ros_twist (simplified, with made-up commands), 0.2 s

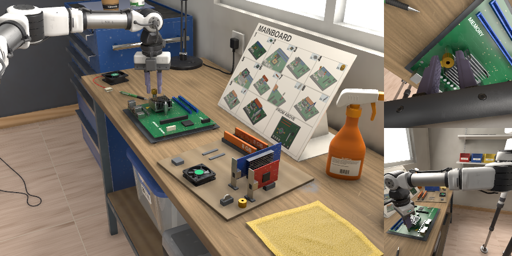R 754 347 871, 0 0 -100, 86 -50 0, 24. Base. Camera 284 -861 1363, 40 80 -44, 89 -45 -1

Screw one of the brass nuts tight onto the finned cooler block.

twist: {linear: {x: -0.001, y: -0.001, z: -0.002}, angular: {x: 0.00, y: 0.00, z: 2.17}}
gripper: {position: 0.024}
cmd_vel: {linear: {x: 0.000, y: 0.000}, angular: {z: 0.00}}
